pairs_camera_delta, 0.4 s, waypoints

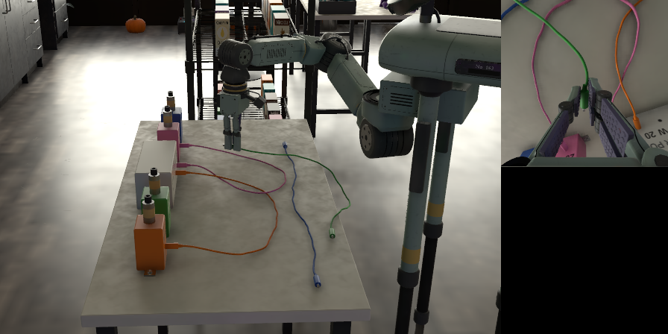R -44 -66 1892, -2 91 41, -37 37 -85, 11. Base. Camera 793, 0 -92 -40

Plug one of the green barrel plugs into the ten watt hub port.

position x=-62 y=+58 z=-121 rotation rx=+0.1 ry=-18.4 rz=-7.6 grip=-11 | base forward=+0 left=+0 turn_left=+0.0
